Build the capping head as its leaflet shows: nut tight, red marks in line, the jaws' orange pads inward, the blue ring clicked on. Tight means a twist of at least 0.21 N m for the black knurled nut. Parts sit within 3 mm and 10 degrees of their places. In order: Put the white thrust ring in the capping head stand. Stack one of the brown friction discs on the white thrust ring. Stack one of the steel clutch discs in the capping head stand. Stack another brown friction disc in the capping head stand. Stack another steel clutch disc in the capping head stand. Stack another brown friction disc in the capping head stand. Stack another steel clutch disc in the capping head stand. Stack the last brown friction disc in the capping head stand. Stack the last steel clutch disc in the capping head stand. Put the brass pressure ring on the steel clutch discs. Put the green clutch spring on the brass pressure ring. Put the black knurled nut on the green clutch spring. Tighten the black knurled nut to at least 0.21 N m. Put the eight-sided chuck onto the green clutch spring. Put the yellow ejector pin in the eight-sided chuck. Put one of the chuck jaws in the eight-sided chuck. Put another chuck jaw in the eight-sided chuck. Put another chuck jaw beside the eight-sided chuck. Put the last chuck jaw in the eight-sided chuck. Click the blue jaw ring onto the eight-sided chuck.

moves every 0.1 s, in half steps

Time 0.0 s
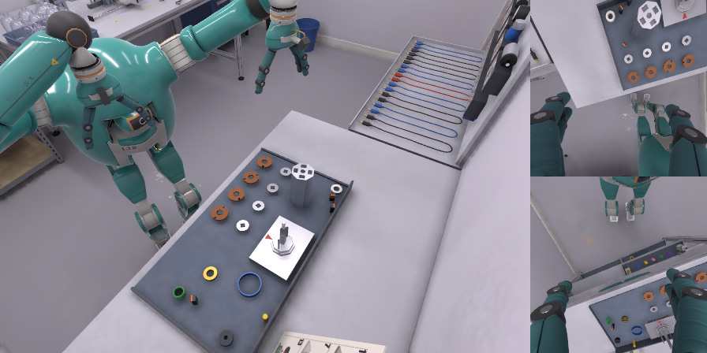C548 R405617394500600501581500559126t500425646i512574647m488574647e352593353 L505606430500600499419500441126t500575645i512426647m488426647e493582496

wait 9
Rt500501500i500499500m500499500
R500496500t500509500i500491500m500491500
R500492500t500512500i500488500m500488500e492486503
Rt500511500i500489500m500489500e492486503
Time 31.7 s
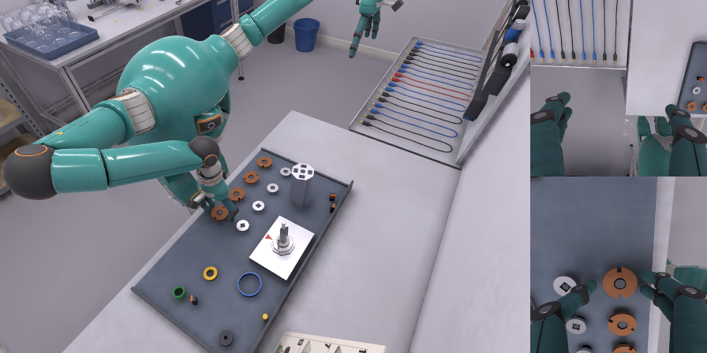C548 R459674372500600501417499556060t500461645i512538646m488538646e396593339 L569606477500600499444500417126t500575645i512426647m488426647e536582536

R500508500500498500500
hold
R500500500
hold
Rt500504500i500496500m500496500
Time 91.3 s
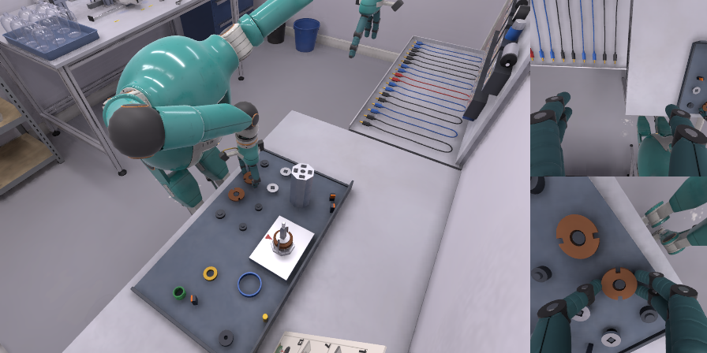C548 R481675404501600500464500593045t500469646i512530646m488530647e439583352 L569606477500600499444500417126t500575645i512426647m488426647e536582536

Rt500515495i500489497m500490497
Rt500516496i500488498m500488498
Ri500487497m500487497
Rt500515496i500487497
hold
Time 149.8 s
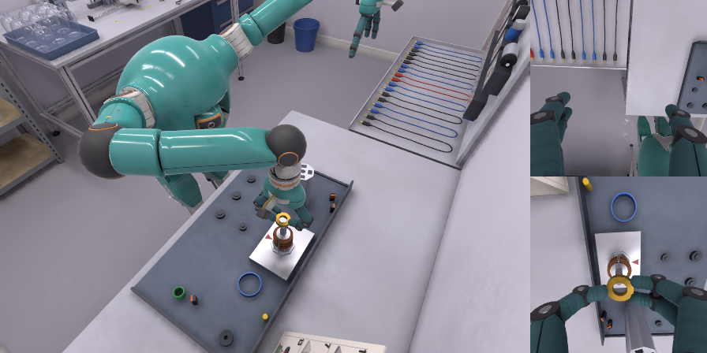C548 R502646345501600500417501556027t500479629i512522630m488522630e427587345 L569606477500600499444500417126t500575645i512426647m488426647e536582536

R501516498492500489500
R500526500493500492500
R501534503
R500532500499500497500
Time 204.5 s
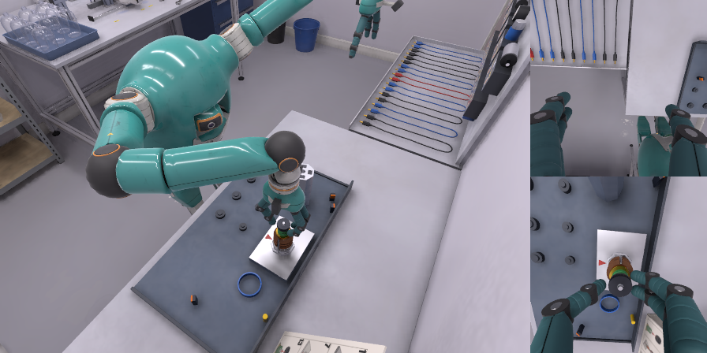C548 R502650345500600500594500466034t500474646i512524646m488525646e427597341 L569606477500600499444500417126t500575645i512426647m488426647e536582536

R500500500500476500500
hold
hold
Rt500504500i500496500m500496500
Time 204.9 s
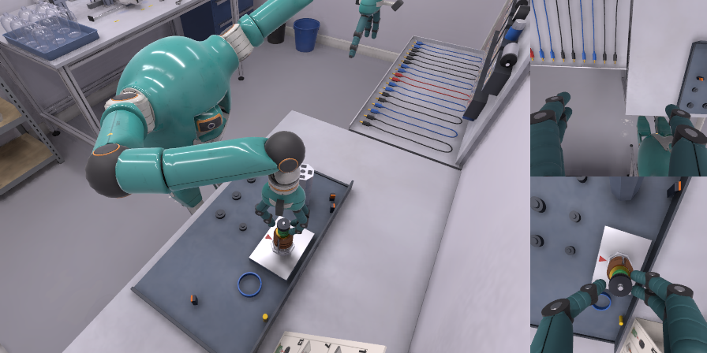C548 R502650345500600500597500476033t500474646i512524646m488524646e427596341 L569606477500600499444500417126t500575645i512426647m488426647e536582536

Rt500505500i500491500m500495500
Rt500505500i500496500
Rt500505500i500501500m500495500
Rt500504499i500496499m500497499
R500500500t500512496i500489497m500491497
Rt500516493i500484495m500487495
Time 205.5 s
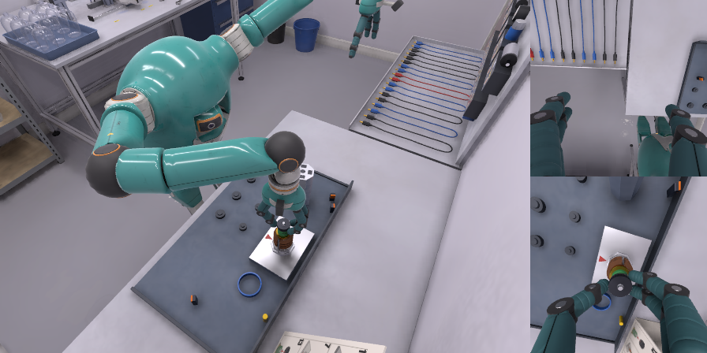C548 R502650345500600500597500476024t500479646i512521647m488521647e427596341 L569606477500600499444500417126t500575645i512426647m488426647e536582535

hold
R500500500500508500500t500516494m500487496
R501500503500548500500t500516494
R501500503500592500500
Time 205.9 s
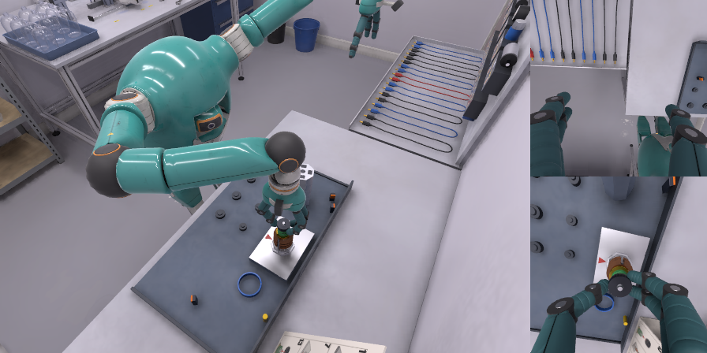C548 R502650345500600500592500461023t500480645i512520646m488520646e427596341 L568606477500600499444500417126t500575645i512426647m488426647e536582535

R501500503501610498500e498486504
R501500503501616498500t500517493i500485495m500486495
R502500501500616500500t500519492i500483494m500484495
R502500501502616501500t500521491i500482494m500483494
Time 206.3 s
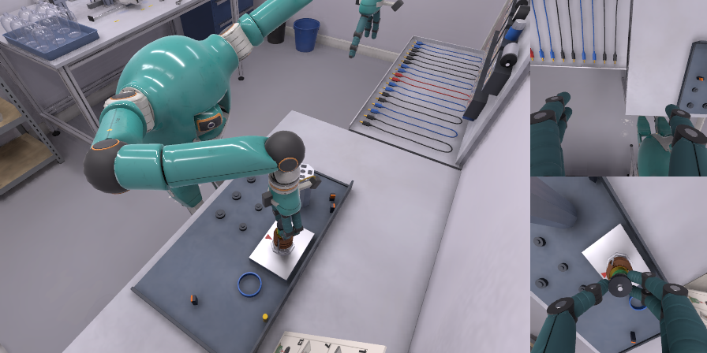C548 R502650346500600500532500405022t500480645i512520646m488520646e427594342 L568606477500600499444500417126t500575645i512426647m488426647e536582536

R502500501503616499500t500522490i500481493m500482494e502488505
R502500501501616498500
R502500501500616500500
R503500499502616501500e503486506
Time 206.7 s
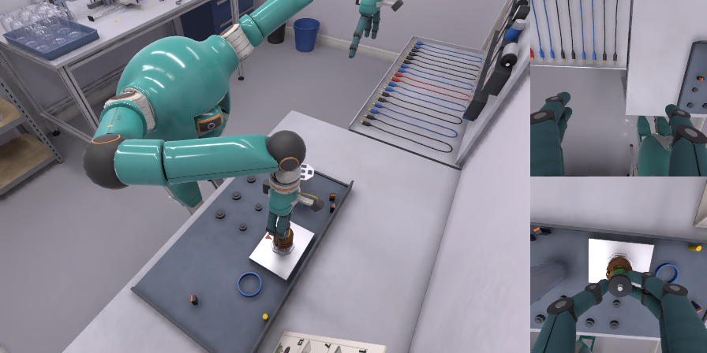C548 R502650346500600500448500415022t500480645i512519646m488519646e428592343 L568606477500600499444500417126t500575645i512426647m488426647e536582536

R503500499503616499500
R503500499501616498500
R501500498500614500500
R501500498502610501500t500520491i500483494m500484494e503486508
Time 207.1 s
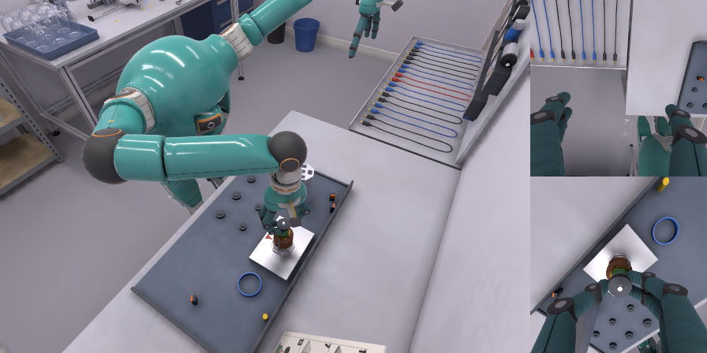C548 R503650345500600500401500484022t500480645i512519646m488519646e428589344 L568606477500600499444500417126t500575645i512426647m488426647e536582536

R501500498501592498500t500516494i500487496m500488496
R501500498501568498500
R501500498500558500500t500517493i500485495m500487495
R500500500500556500500t500519492i500484495m500485495
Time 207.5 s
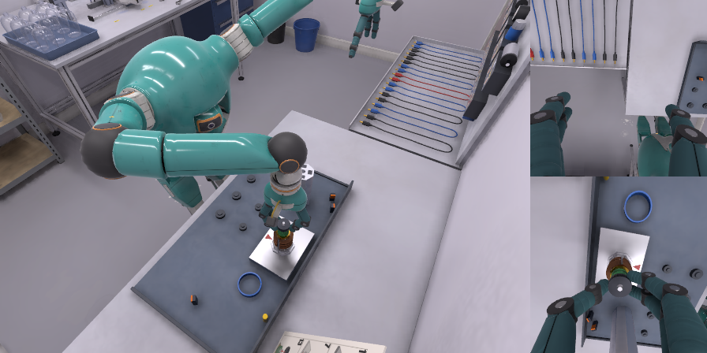C548 R503650345500600500409500541022t500480645i512520646m488520646e428587345 L568606477500600499444500417126t500575645i512426647m488426647e536582536

R500500500500556500500t500522491i500482494m500483494
R500500500500556500500t500523490i500481493m500482493
R500500500500556500500e500490504
R500500500501556498500
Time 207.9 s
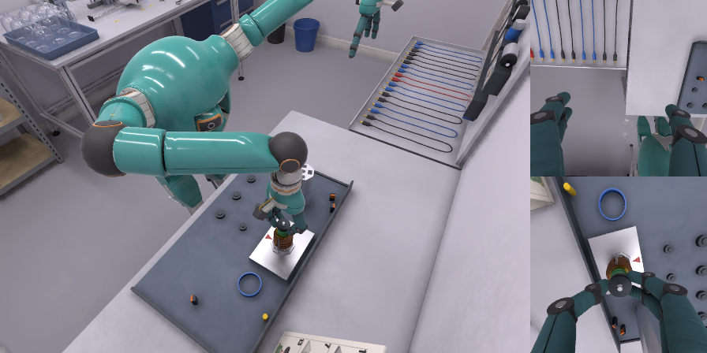C548 R503650345500600500433500574022t500480645i512519646m488519646e428586346 L569606477500600499444500417126t500575645i512426647m488426647e536582536

R500500500501556498500
R500500500500556500500
R500500500500556500500
R500500500500554500500
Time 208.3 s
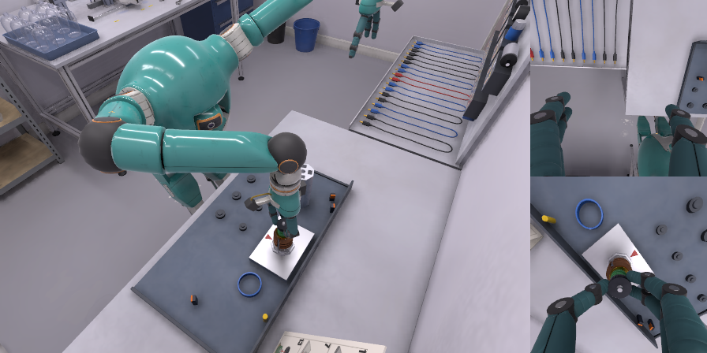C548 R502650345500600500469500595022t500480645i512518646m488520646e428585346 L568606477500600499444500417126t500575645i512426647m488426647e536582536

R504500500501534498500e502490505
Ri500485494m500481493
hold
R504500500
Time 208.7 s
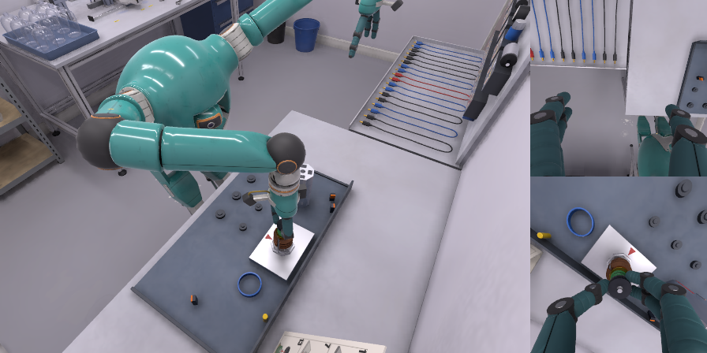C548 R502650345500600500483500599022t500480645i512517646m488520646e428584347 L568606477500600499444500417126t500575645i512426647m488426647e536582536

Rt500517493i500488496m500486495
Rt500506498i500496499m500495499
Rt500499500i500501500m500501500
Rt500498500i500502500m500502500
R504500500t500497500i500503500m500503500
Rt500496500i500503500m500504500
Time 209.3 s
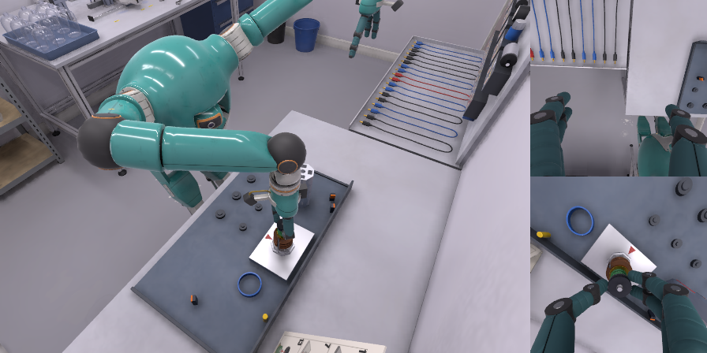C548 R503650345500600500483500599027t500477645i512521647m488522646e428584347 L569606478500600499444500417126t500575645i512426647m488426647e536582536

Rm500503500
Ri500502500m500501500
Ri500502500
Ri500502500
Rm500501500
Ri500501500
Rt500499500
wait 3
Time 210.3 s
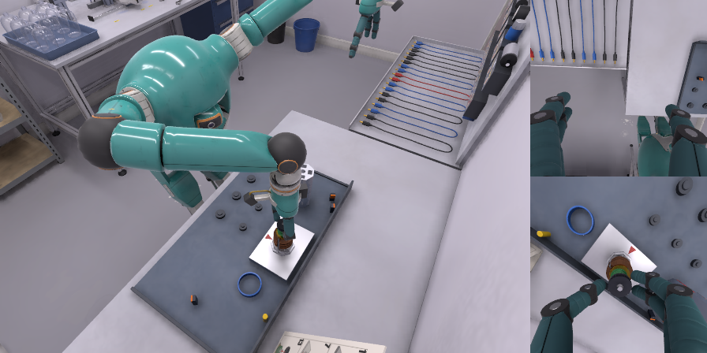C548 R503650345500600500483500599035t500473645i512525647m488526647e428584347 L569606477500600499444500417126t500575645i512426647m488426647e536582536

R500500500499452502500
R502500501499412502500
R503502499500434500500
R501500498
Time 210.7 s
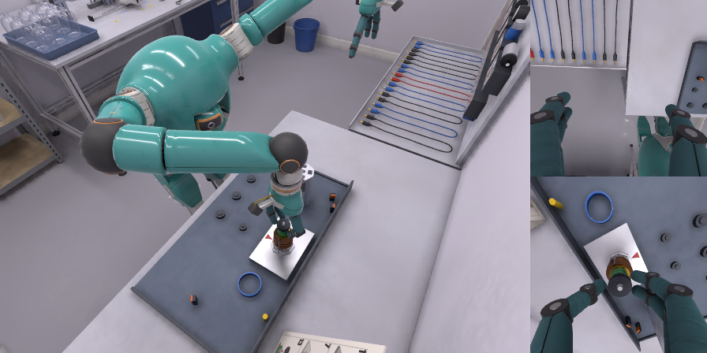C548 R503650345500600500444500583035t500473645i512525647m488526647e428586346 L569606477500600499444500417126t500575645i512426647m488426647e536582536

hold
hold
Rt500504500i500495500m500496500
Rt500511500m500489500
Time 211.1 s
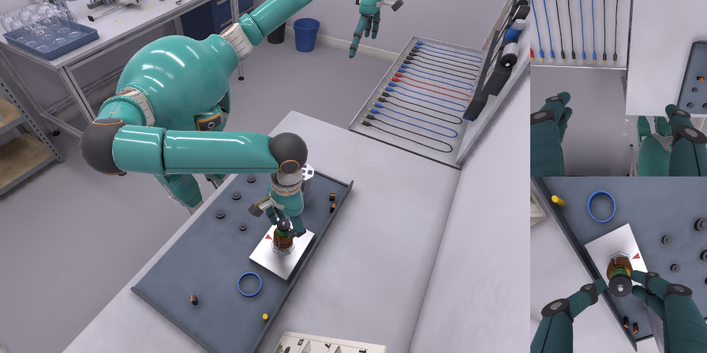C548 R503650345500600500443500582031t500475645i512523647m488524647e428586346 L569606477500600499444500417126t500575645i512426647m488426647e536582536

Rt500510500i500495500m500490500
Rt500505500i500499500m500495500
Rt500504498i500495498m500496498
Rt500513494i500489496m500490495
Rt500520491i500483494m500484493
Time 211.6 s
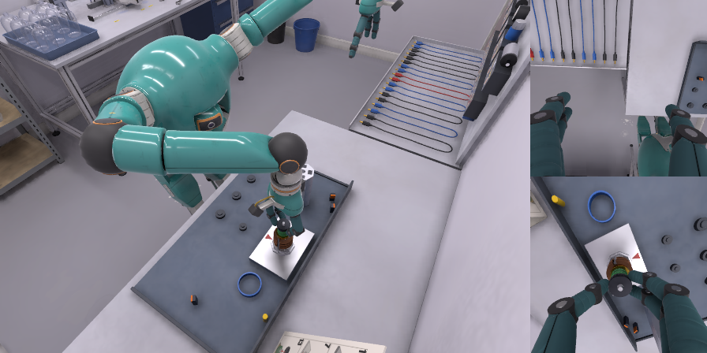C548 R503650345500600500443500582023t500480646i512521646m488520647e428586346 L569606477500600499444500417126t500575645i512426647m488426647e536582536

Rt500521490i500483494m500483493
Rt500522490i500482494m500482494
Rt500519492i500484495m500484495
Rt500515494i500487496m500487496
hold
R500500500500510500500
R498500499500520500500
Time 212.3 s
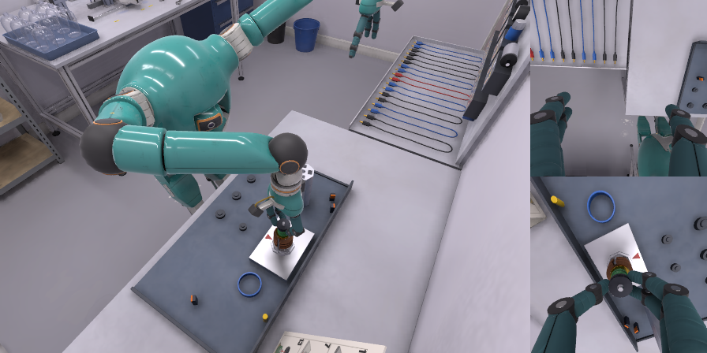C548 R503650345500600500446500584022t500481645i512520646m488520646e428586346 L569606477500600499444500417126t500575645i512426647m488426647e536582536

R498500499500524500500t500516493m500486495
R498500499500524500500t500519492i500485495m500484494
R498500499500524500500t500521490i500484494m500482493
R498500499500526500500t500522490i500483494m500481493
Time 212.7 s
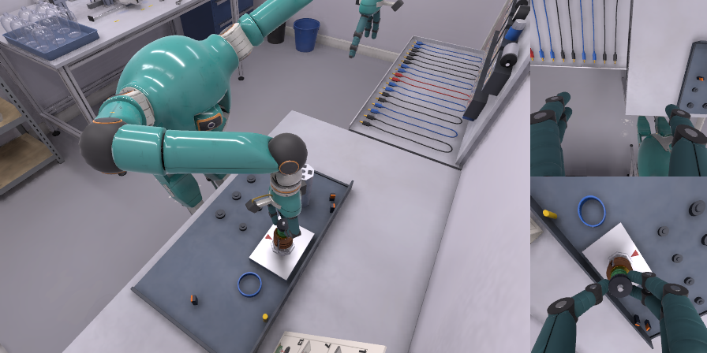C548 R503650345500600500461500592022t500481645i512520646m488520646e428585346 L569606477500600499444500417126t500575645i512426647m488426647e536582536

R498498499500526500500
R498498499500526500500
R498500499500524500500
R498500499500522500500e499490506
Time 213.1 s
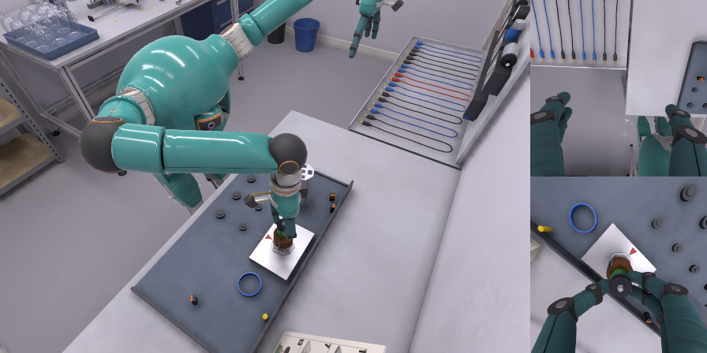C548 R502650344500600500478500598022t500481645i512520646m488520646e428585346 L569606477500600499444500417126t500575645i512426647m488426647e536582536

R500498500500516500500
hold
hold
hold
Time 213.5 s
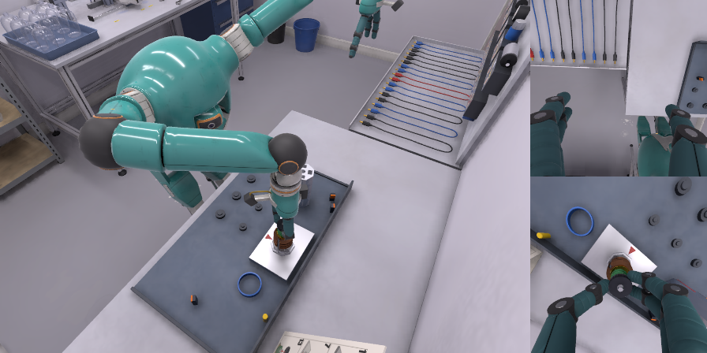C548 R502650344500600500484499599022t500481645i512520646m488520646e428584347 L569606477500600499444500417126t500575645i512426647m488426647e536582536

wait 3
R498498499
hold
hold
R498498499498512499500
R497498501498522499500
R497498501500524500500
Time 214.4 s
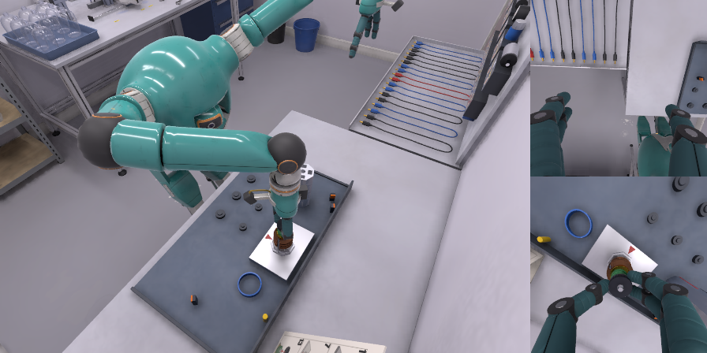C548 R502650344500600500491500600022t500481645i512520646m488520646e428583347 L569606477500600499444500417126t500575645i512426647m488426647e536582536

R498498499502524501500
R500498500500526500500
R499498502500526500500
R497498501500526500500
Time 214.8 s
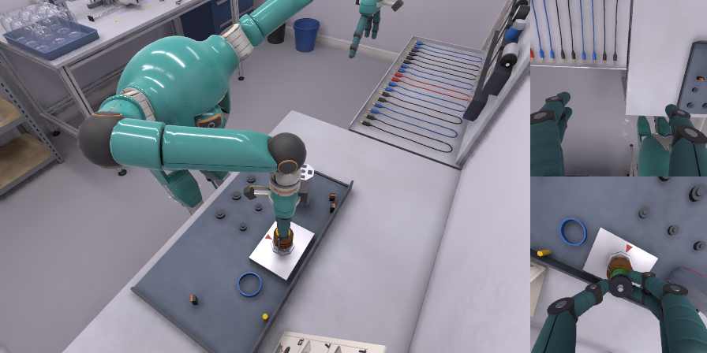C548 R502650344500600500508500600022t500481645i512520646m488520647e428583347 L569606477500600499444500417126t500575645i512426647m488426647e536582536

R498498499500524500500
R500498500500516500500
hold
hold
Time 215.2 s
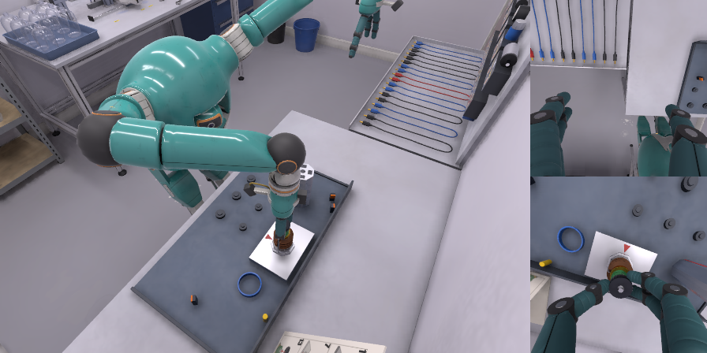C548 R502650344500600500519500598022t500481645i512519646m488521647e428583347 L568606477500600499444500417126t500575645i512426647m488426647e536582536

hold
hold
hold
hold
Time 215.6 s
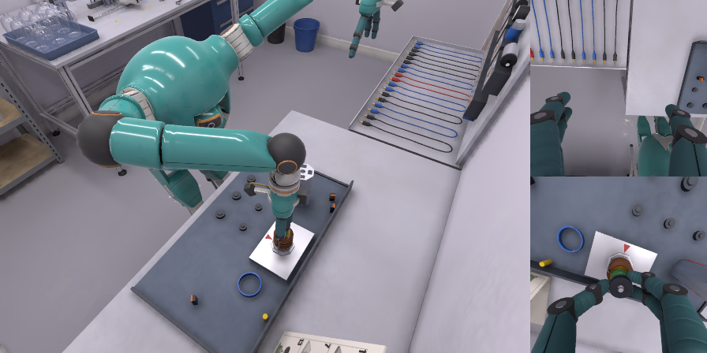C548 R502650344500600500519500598022t500481645i512519646m488521647e428583347 L568606477500600499444500417126t500575645i512426647m488426647e536582536

hold
R500498500500508500500
R500498500500516500500
R502498501500520500500i500484494m500479492
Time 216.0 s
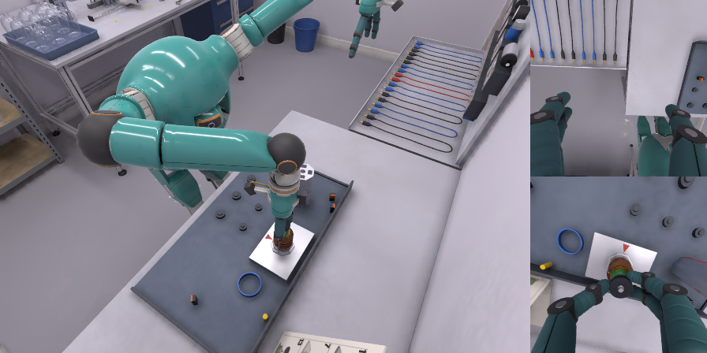C548 R502650344500600500525500597022t500481645i512519646m488521647e428582347 L569606477500600499444500417126t500575645i512426647m488426647e536582536

R502498501500520500500
R503498499500520500500
R503498499500520500500
R503498499499518497500
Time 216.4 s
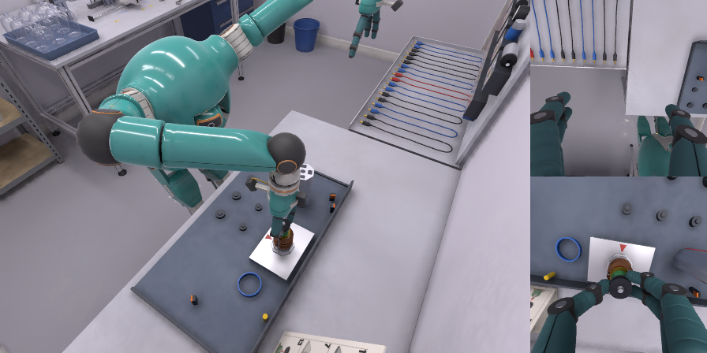C548 R502650345499600500538500592022t500481645i512518646m488521647e428582348 L568606477500600499444500417126t500575645i512426647m488426647e536582536

R503498499499518497500i500487495
R504498497500512500500
hold
hold
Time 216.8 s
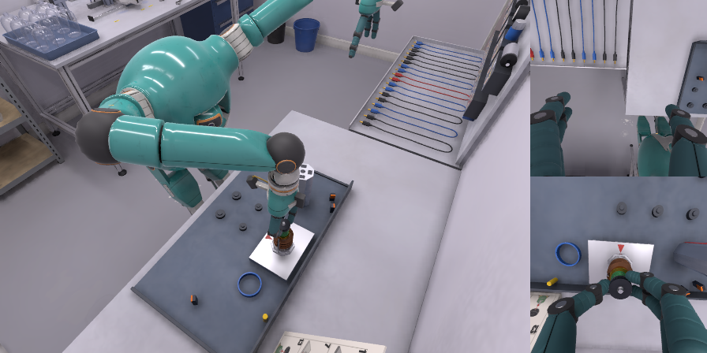C548 R501650345499600500545500589021t500481645i512517646m488521647e428582348 L568606478500600499444500417126t500575645i512426647m488426647e536582536

hold
Rt500511496i500494498m500489497
Rt500499500i500499500m500499500
Rt500498500i500501500m500501500
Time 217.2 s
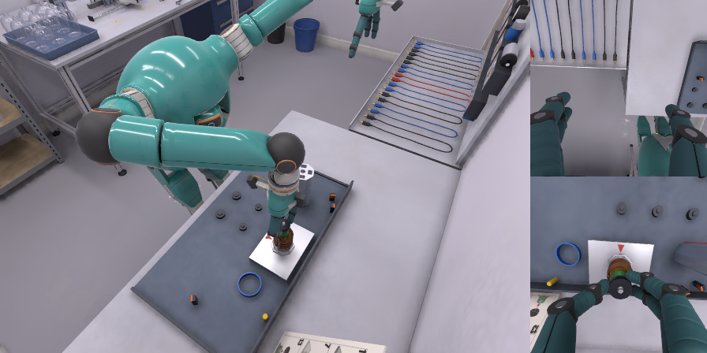C548 R501650345499600500545500589023t500480645i512518646m488522647e428582348 L568606478500600499444500417126t500575645i512426647m488426647e536582536

Rt500497500i500503500m500502500
Rt500497500i500504500m500503500
Rt500495500i500506500m500505500
Ri500506499m500503499
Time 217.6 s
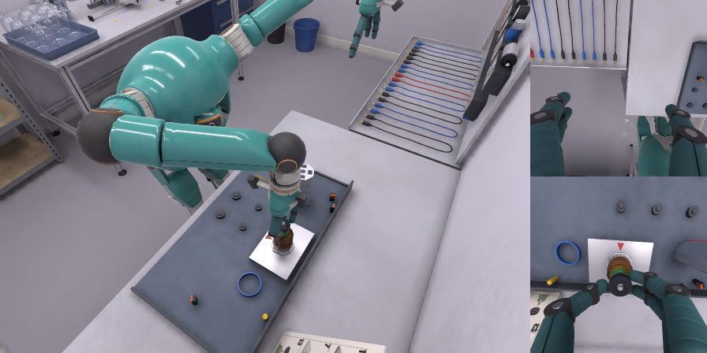C548 R502650344500600500546500589031t500476645i512523647m488526647e428582348 L569606477500600499444500417126t500575645i512426647m488426647e536582536

Rt500497500m500501499
Ri500501500
Rt500499500
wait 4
R500502500
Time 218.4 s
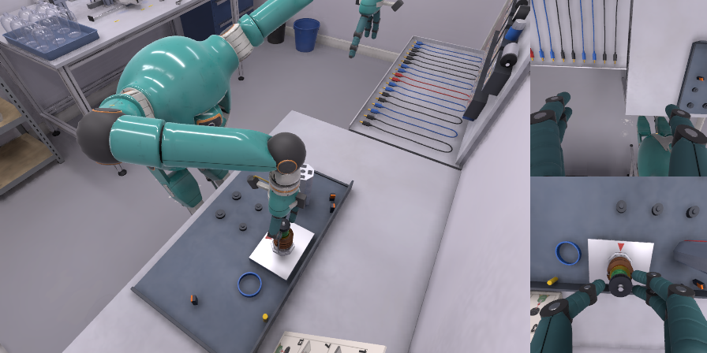C548 R502650344500600500546500589037t500473645i512526647m488527646e428582348 L569606477500600499444500417126t500575645i512426647m488426647e536582536

hold
hold
hold
R499486502t500491500i500509500m500509500
R502472505t500483500i500517500m500517500
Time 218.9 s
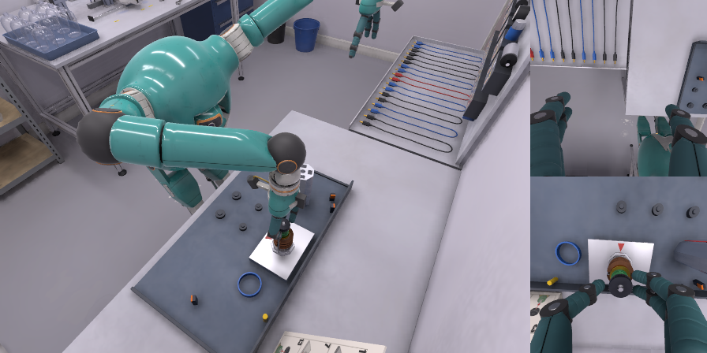C548 R502649345500600500546500589040t500471645i512528647m488528646e428582348 L569606477500600499444500417126t500575645i512426647m488426647e536582536

R511456526500496500500t500482500i500518500m500518500
R519450550500490500500i500513500
R530462577500486500500e527472530
R537486594500486500500e539476534
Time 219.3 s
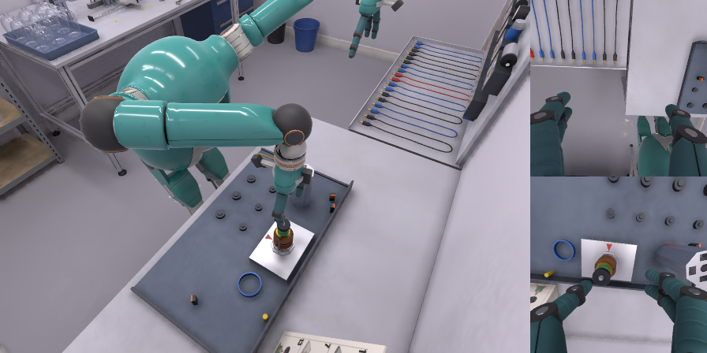C548 R506640355500600500540500592074t500454645i512545647m488545647e431577352 L568606477500600499444500417126t500575645i512426647m488426647e536582536

R539498602500484500500
R538500601500484500500
R536500595500486500500
R531500584500488500500
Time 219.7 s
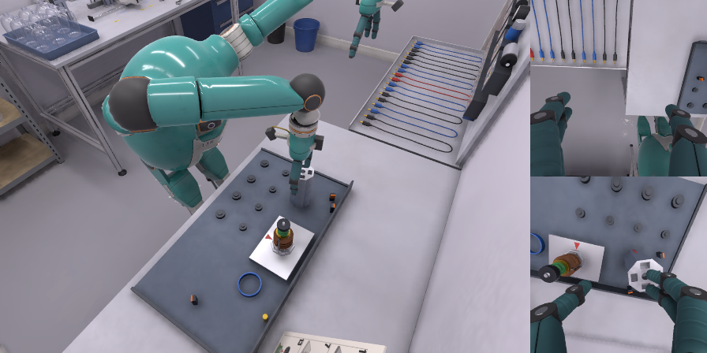C548 R514640376500600499529501596076t500453645i512546647m488546646e442574360 L569606477500600499444500417126t500575645i512426647m488426647e536582536

R521506556
R511514526503496499500
R503512508
hold
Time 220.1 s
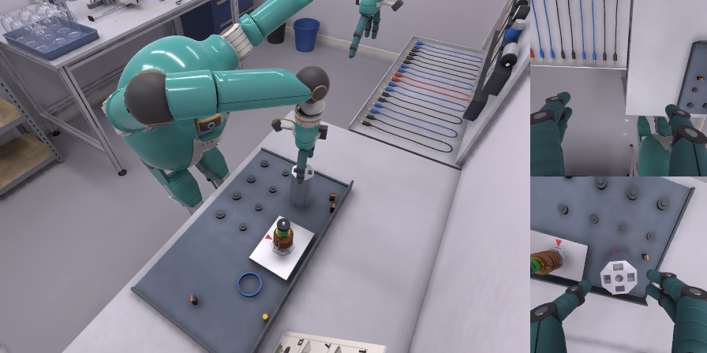C548 R517642384500600500525500597076t500453645i512546647m488546646e446575363 L569606477500600499444500417126t500575645i512426647m488426647e536582536

hold
hold
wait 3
R501506498
R501514498498498499500
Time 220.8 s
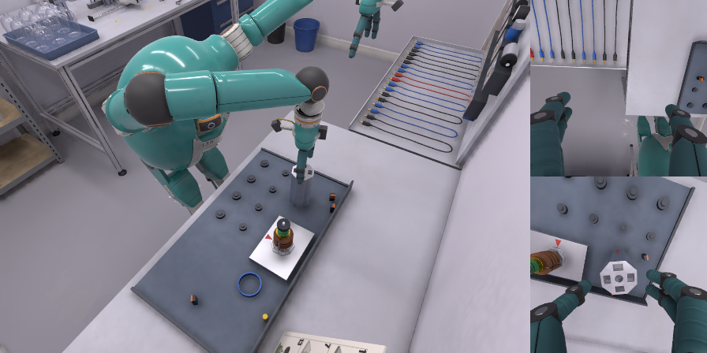C548 R517642384500600500525500597076t500453645i512546647m488546646e446575363 L569606477500600499444500417126t500575645i512426647m488426647e536582536

R501526498498496499500
R500536500500496500500
R500542500
R500540500500498500500
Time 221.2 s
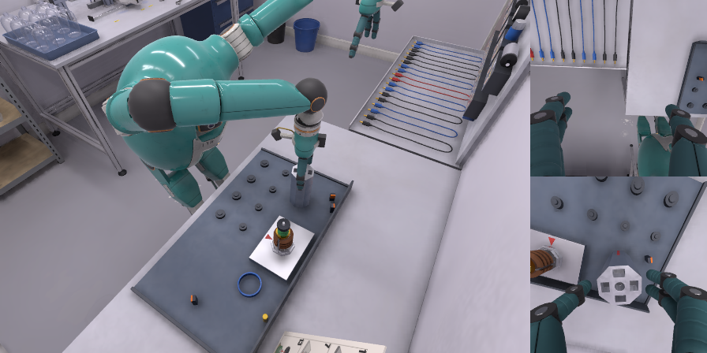C548 R517649384500600500523500597076t500453645i512546647m488546646e447577361 L569606477500600499444500417126t500575645i512426647m488426647e536582536

R500530500
R500518500
R500508500
R500504500
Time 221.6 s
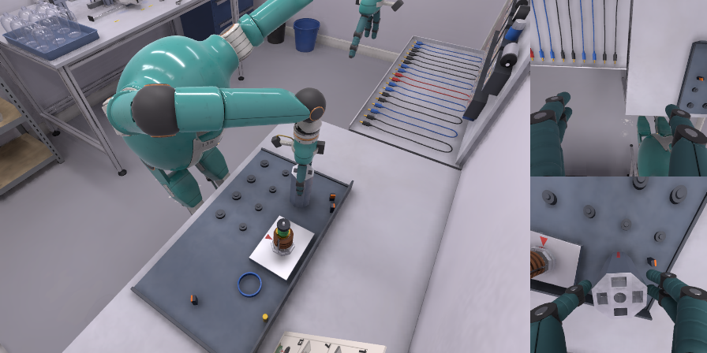C548 R517654384500600500522500597076t500453645i512546647m488546646e448579361 L569606477500600499444500417126t500575645i512426647m488426647e536582536

hold
hold
Rt500504500i500496500m500496500
Rt500512500i500488500m500488500
Rt500512500m500488500
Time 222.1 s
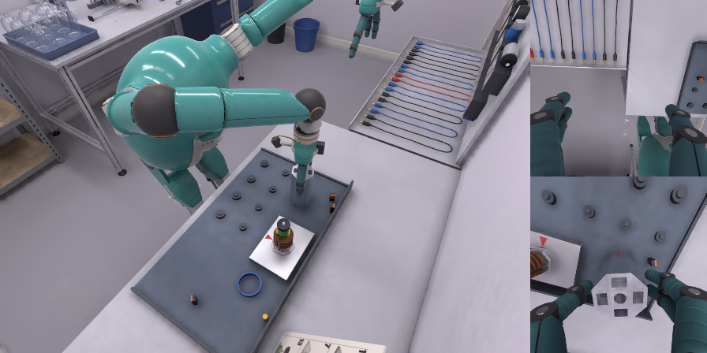C548 R517654384500600500522500597068t500457645i512542647m488542646e448579361 L569606477500600499444500417126t500575645i512426647m488426647e536582536

Rt500512500i500488500m500488500
Rt500502500i500498500m500498500
Rt500510498i500493499m500492499
Rt500519495i500486497m500486497
Rt500523494i500482496m500482496
Rt500525493i500479495m500479495
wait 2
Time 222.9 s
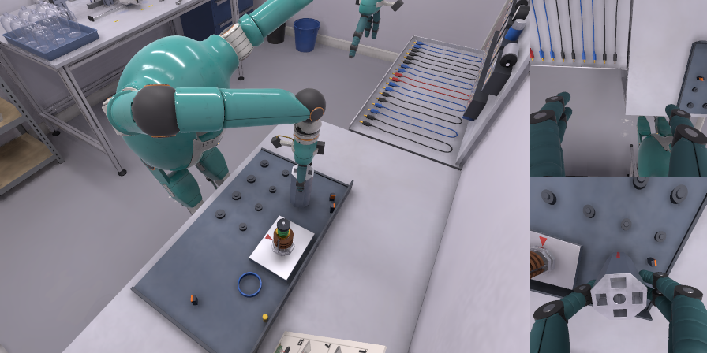C548 R517654384500600500522500597052t500466645i512535647m488535646e448579361 L569606477500600499444500417126t500575645i512426647m488426647e536582536

R500486500t500523494i500480496m500480496e498488508
R500470500
R500442500500504500500
R499418497500508500500
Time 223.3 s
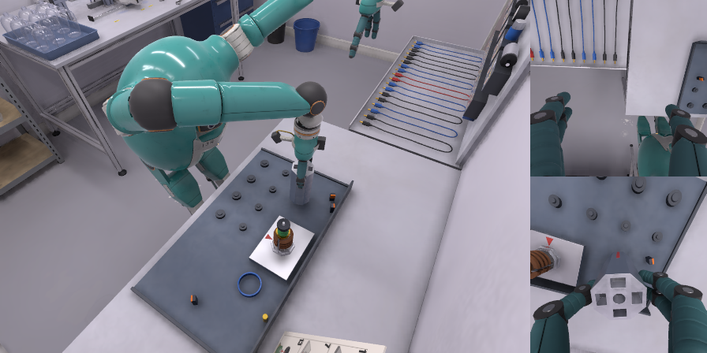C548 R517648384500600500524500597052t500466645i512535647m488535646e446576362 L569606477500600499444500417126t500575645i512426647m488426647e536582536

R496402491500512500500
R491398482500516500500
R485404468500518500500t500523494i500482496m500481496
R481414450500518500500
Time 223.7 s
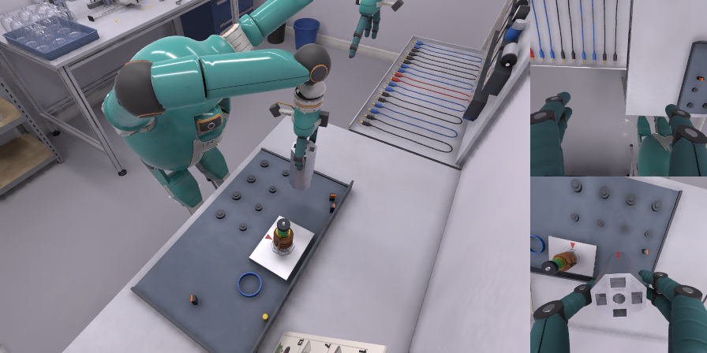C548 R515627380500600500534500594052t500466645i512535647m488535646e442570364 L569606477500600499444500417126t500575645i512426647m488426647e536582536

R473436430499518502500
R466458414499520502500
R461480405500520500500
R462494404500518500500e462506473
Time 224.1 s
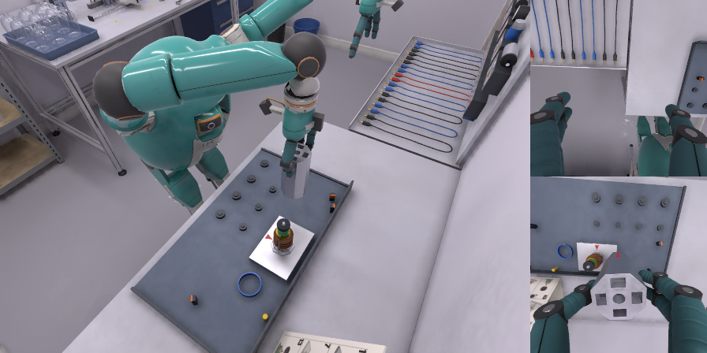C548 R509617362500600500547500588052t500466645i512535647m488535646e434569360 L569606477500600499444499417126t500575645i512426647m488426647e536582536

R464500409500514500500
R470502423500512500500
R479514449499508502500
R491520477
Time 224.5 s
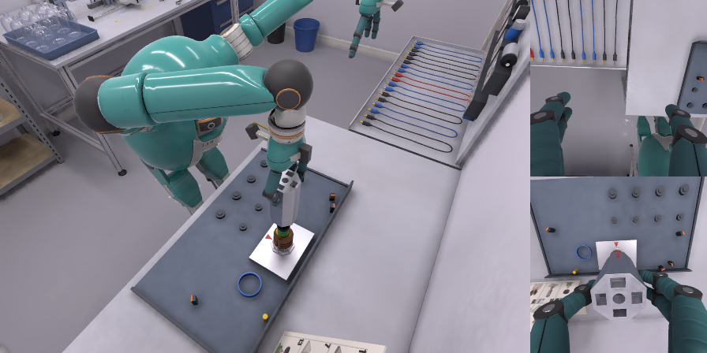C548 R502618346500600501555500583052t500466645i512535647m488535646e429572355 L568606477500600499444500417126t500575645i512426647m488426647e536582536

R498514495498502499500
hold
hold
hold
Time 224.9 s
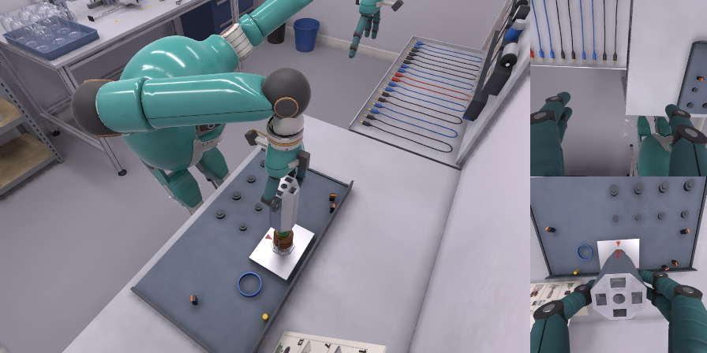C548 R502620345500600500556500583052t500466645i512535647m488535646e428572354 L569606477500600499444500417126t500575645i512426647m488426647e536582536

hold
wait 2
R500504500
R502512501
R502520501
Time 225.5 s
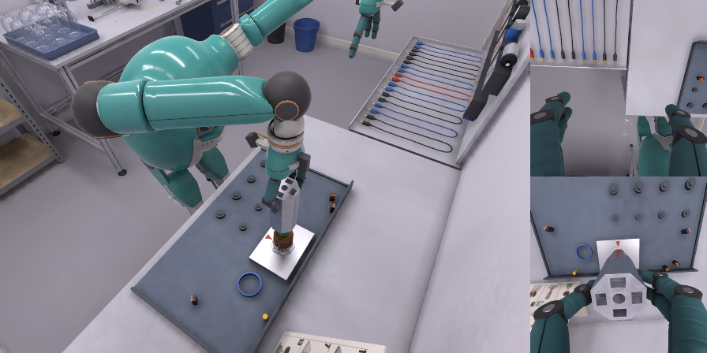C548 R502622345500600500556500583052t500466645i512535647m488535646e428573354 L569606477500600499444500417126t500575645i512426647m488426647e536582536

R502528501
R500538500500498500500
R500542500
R500538500
